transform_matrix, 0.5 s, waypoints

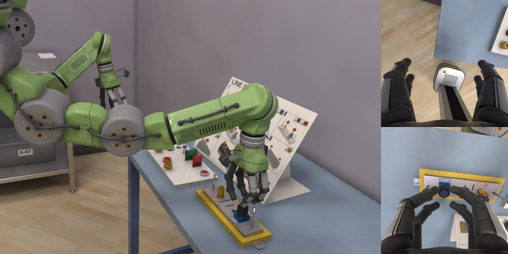R 642 -315 89, 0 0 -100, -27 96 0, 20, tips 18 -18 147, 18 18 147, -18 18 147, -18 -18 147. L 406 337 106, 19 -10 -98, 28 -95 15, 126, tips 18 74 147, 18 -74 147, -18 -74 147, -18 74 147. Base. Camera 231 -1022 598, 31 87 -38, 95 -31 6
right matrix: -0.963 -0.269 -0.002 0.642 -0.269 0.963 0.003 -0.315 0.001 0.004 -1.000 0.089; gripper: 0.020; thumb: 0.018 -0.018 0.147; index: 0.018 0.018 0.147; middle: -0.018 0.018 0.147; ring: -0.018 -0.018 0.147
left matrix: 0.940 0.282 0.190 0.406 0.305 -0.947 -0.099 0.337 0.152 0.151 -0.977 0.106; gripper: 0.126; thumb: 0.018 0.074 0.147; index: 0.018 -0.074 0.147; middle: -0.018 -0.074 0.147; ring: -0.018 0.074 0.147
base: 0.000 0.000 0.000

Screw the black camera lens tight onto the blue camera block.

right matrix: -0.161 -0.987 0.000 0.641 -0.987 0.161 -0.004 -0.314 0.004 -0.001 -1.000 0.089; gripper: 0.021; thumb: 0.018 -0.019 0.147; index: 0.018 0.019 0.146; middle: -0.018 0.019 0.146; ring: -0.018 -0.019 0.146
left matrix: 0.940 0.283 0.190 0.406 0.305 -0.947 -0.100 0.337 0.151 0.152 -0.977 0.107
